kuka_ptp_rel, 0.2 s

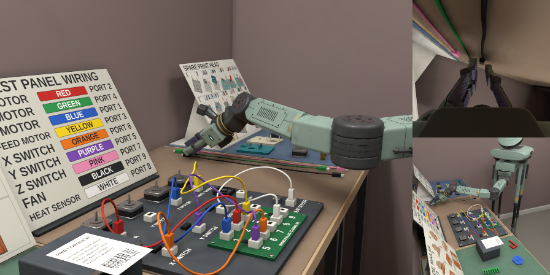R joints -12 88 87 91 -56 -44 119, 808 -473 880, 49 -67 -56, 62 72 -31, 16. Torso joints 598. Base. Camera 1065 800 1199, -23 -95 -22, -97 23 0

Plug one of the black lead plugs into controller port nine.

PTP_REL {A1 0.64, A2 -0.29, A3 0.21, A4 -1.12, A5 0.03, A6 0.47, A7 0.40}
